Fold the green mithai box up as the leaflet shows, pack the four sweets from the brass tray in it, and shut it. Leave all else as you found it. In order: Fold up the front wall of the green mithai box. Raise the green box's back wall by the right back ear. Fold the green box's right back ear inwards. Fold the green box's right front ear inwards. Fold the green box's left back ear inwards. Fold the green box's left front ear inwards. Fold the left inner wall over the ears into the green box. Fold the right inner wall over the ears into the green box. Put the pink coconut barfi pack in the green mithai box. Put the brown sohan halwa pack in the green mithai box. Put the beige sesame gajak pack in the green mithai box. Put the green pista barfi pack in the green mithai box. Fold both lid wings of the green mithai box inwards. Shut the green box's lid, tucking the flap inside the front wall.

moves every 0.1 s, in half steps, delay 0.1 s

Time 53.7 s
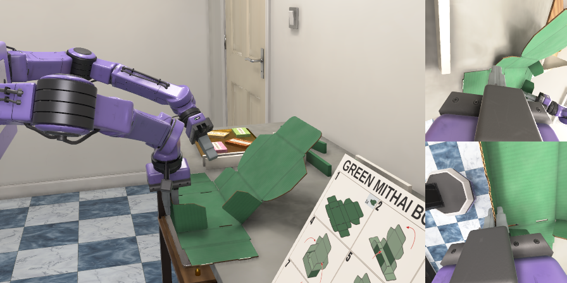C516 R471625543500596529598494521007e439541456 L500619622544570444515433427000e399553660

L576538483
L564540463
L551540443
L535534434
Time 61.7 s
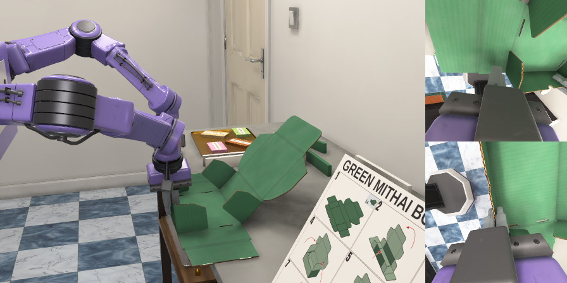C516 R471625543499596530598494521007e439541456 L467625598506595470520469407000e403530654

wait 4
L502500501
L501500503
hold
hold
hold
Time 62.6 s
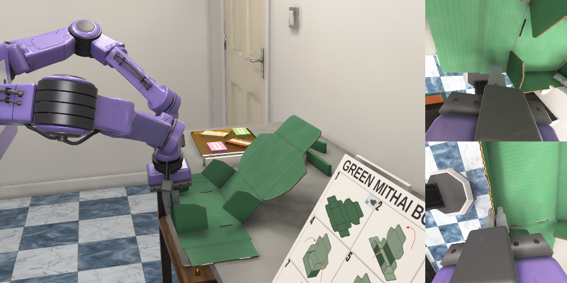C516 R471625543499596529598494521007e439541456 L467625599506595470520469407000e403530655

hold
L499462508
L500426515500504500513
L511400515504526495500
L528402511508552490517e492478499
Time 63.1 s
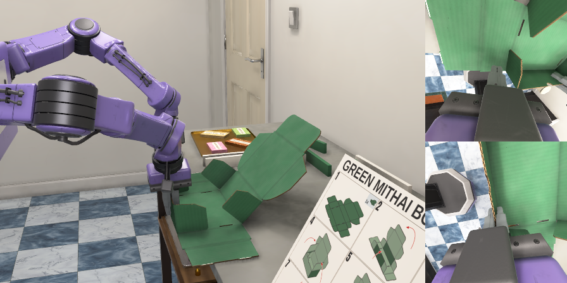C516 R471625543499596529598494521007e439541456 L467621600506595470520469407013e402528656

L544428503512580486500e519502480
L559456494516598483517e538520464
L567480488518608481500e551530449
L571492485518614481517e557536439
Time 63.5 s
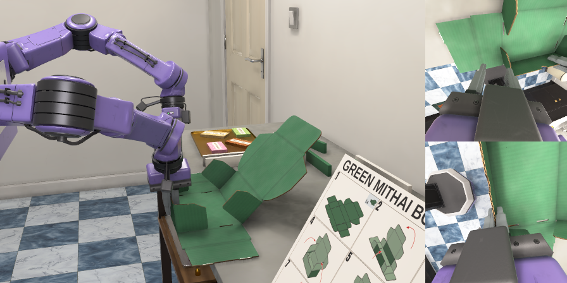C516 R471625543499596530598494521007e439541456 L474607601502597475477476406047e405527652

L571496484517616479500e556540436
L571498484517616479517
L574502482517614479500
L573508480516608481503
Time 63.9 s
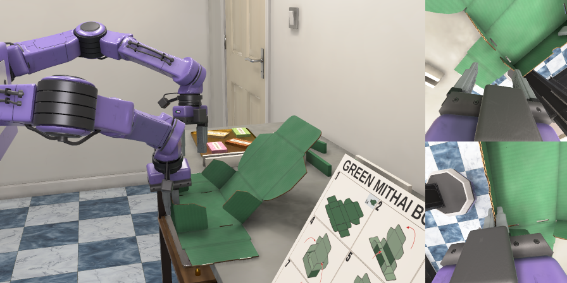C516 R471625543499596529598494521007e439541456 L485606598499599483424489436081e413533642

L564522481513586484500
L549536481509560489500
L524536484
L498528488
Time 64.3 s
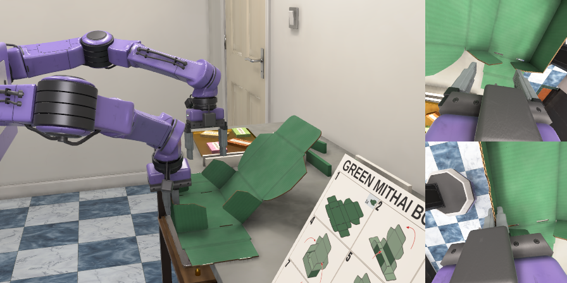C516 R471625543499596529598494521007e439541456 L494610595501599490403498475084e418539632

L478516491e492498520
L466508493501502498500e487490532
L461506491e487492533
L461506491
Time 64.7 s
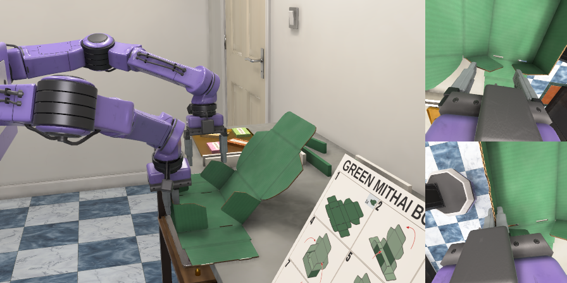C516 R471624543499596530598494521007e439541456 L491612594502600491402500479084e416538636

L461510491
L463514491
L463516491
L464518492
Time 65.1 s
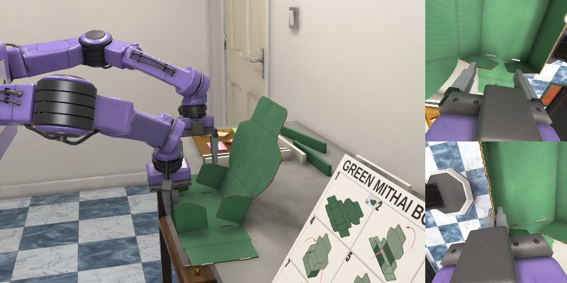C516 R471624543499596530598494521007e439541456 L485613592503600491402501479084e414536640

L474516494
hold
hold
hold
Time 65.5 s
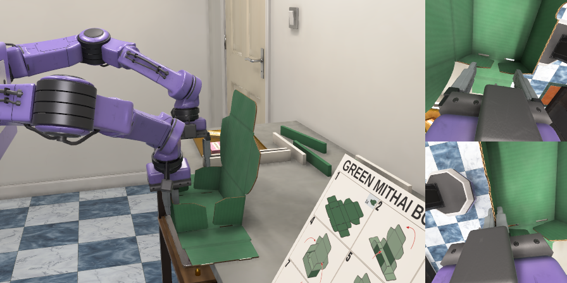C516 R471624543500596530598494521007e439541456 L481614591503600491402501479084e413535642

hold
R502502501500500500500
hold
hold
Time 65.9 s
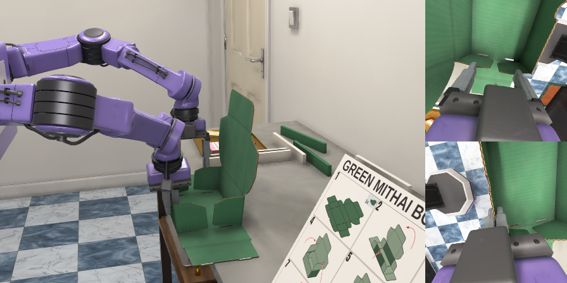C516 R471624543500595530598494521007e439541456 L481614591503600491402501479084e413535642

hold
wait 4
R502502501500500500523
hold
hold
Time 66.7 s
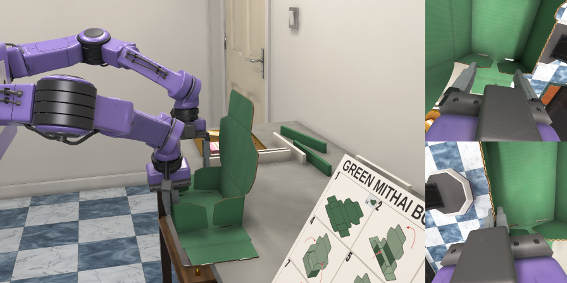C516 R471625543500595530597493521030e439541456 L481614591503600491402501479084e413535642

hold
hold
R501476498501502503500 L501508503
R501444498501504503504 L502510501
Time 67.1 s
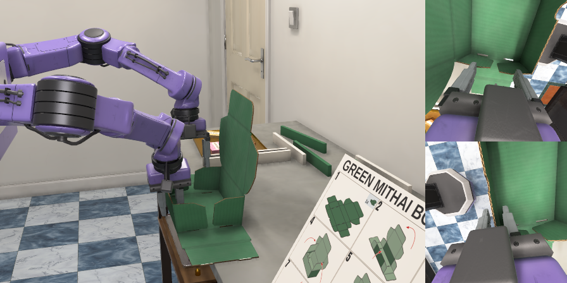C516 R471624543500595530598494521030e439541456 L481614591502600490402500479084e413535642

R509420495501524503500
R521418491504552501508e482454475
R536434485506578500500e480458475
R544456481512596498505e481464477
